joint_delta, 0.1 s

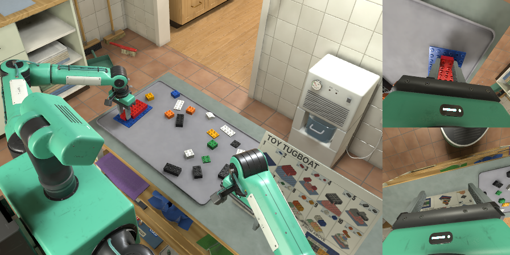R joints 100 65 -78 131 -72 103 -111, 405 -276 255, 0 0 -100, 0 100 0, 110. L joints 87 74 -101 104 86 -77 41, 523 462 37, 0 0 -100, -18 98 0, 31. Torso joints 598. Base. Camera -74 -566 1158, 49 50 -72, 72 -69 1

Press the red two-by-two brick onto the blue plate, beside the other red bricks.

L498499500498499502500488 B500500500
